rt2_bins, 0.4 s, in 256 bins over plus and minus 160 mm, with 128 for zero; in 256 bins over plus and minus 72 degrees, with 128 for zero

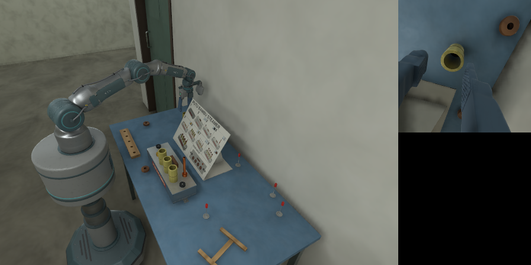R 759 212 124, 0 0 -100, 100 3 0, 58. Base. Camera 113 -1123 1009, 39 70 -60, 88 -47 1

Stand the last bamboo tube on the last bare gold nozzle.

0 129 127 104 128 128 128 92 128 128 128
